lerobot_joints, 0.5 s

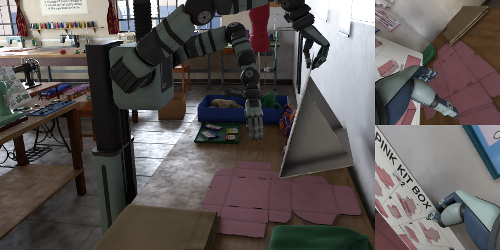R joints 133 2 43 45 64 -43 -44, 629 -141 403, -17 -1 -99, 99 1 -17, 0, tips 13 31 104, 18 41 105, 4 41 105, -11 40 102. L joints 109 17 63 104 28 -5 -74, 445 -61 158, -1 -1 -100, -26 97 -1, 81, tips 13 10 103, 18 -89 104, 3 -90 105, -11 -90 102. Torso joints 739. Base. Camera 536 -1314 577, -23 93 -29, 97 23 -4
{"right_j1.pos": 133.0, "right_j2.pos": 2.3, "right_j3.pos": 42.6, "right_j4.pos": 45.4, "right_j5.pos": 64.5, "right_j6.pos": -43.2, "right_j7.pos": -44.4, "right_grip.pos": 0, "right_thumb_x.pos": 13.3, "right_thumb_y.pos": 31.5, "right_thumb_z.pos": 104.0, "right_index_x.pos": 17.8, "right_index_y.pos": 41.3, "right_index_z.pos": 105.2, "right_middle_x.pos": 4.1, "right_middle_y.pos": 40.7, "right_middle_z.pos": 104.7, "right_ring_x.pos": -10.7, "right_ring_y.pos": 39.8, "right_ring_z.pos": 101.8, "left_j1.pos": 109.5, "left_j2.pos": 17.3, "left_j3.pos": 63.0, "left_j4.pos": 104.2, "left_j5.pos": 28.2, "left_j6.pos": -4.6, "left_j7.pos": -73.8, "left_grip.pos": 100, "left_thumb_x.pos": 12.6, "left_thumb_y.pos": 10.3, "left_thumb_z.pos": 103.3, "left_index_x.pos": 17.7, "left_index_y.pos": -89.0, "left_index_z.pos": 104.3, "left_middle_x.pos": 3.4, "left_middle_y.pos": -89.5, "left_middle_z.pos": 105.3, "left_ring_x.pos": -10.5, "left_ring_y.pos": -90.1, "left_ring_z.pos": 102.1, "t1.pos": 738.8, "forward.pos": 0.0, "left.pos": 0.0, "turn_left.pos": 0.0}

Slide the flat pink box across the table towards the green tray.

{"right_j1.pos": 133.1, "right_j2.pos": 2.3, "right_j3.pos": 42.6, "right_j4.pos": 45.4, "right_j5.pos": 64.6, "right_j6.pos": -43.3, "right_j7.pos": -44.4, "right_grip.pos": 0, "right_thumb_x.pos": 16.5, "right_thumb_y.pos": 62.3, "right_thumb_z.pos": 87.1, "right_index_x.pos": 15.8, "right_index_y.pos": 23.3, "right_index_z.pos": 96.2, "right_middle_x.pos": 4.2, "right_middle_y.pos": 35.1, "right_middle_z.pos": 101.3, "right_ring_x.pos": -9.9, "right_ring_y.pos": 37.3, "right_ring_z.pos": 100.9, "left_j1.pos": 95.6, "left_j2.pos": -2.0, "left_j3.pos": 58.1, "left_j4.pos": 78.9, "left_j5.pos": 20.9, "left_j6.pos": -9.6, "left_j7.pos": -83.4, "left_grip.pos": 100, "left_thumb_x.pos": 12.6, "left_thumb_y.pos": 10.3, "left_thumb_z.pos": 103.3, "left_index_x.pos": 17.7, "left_index_y.pos": -89.0, "left_index_z.pos": 104.3, "left_middle_x.pos": 3.4, "left_middle_y.pos": -89.5, "left_middle_z.pos": 105.3, "left_ring_x.pos": -10.5, "left_ring_y.pos": -90.1, "left_ring_z.pos": 102.1, "t1.pos": 739.3, "forward.pos": 0.1, "left.pos": 0.0, "turn_left.pos": 0.0}
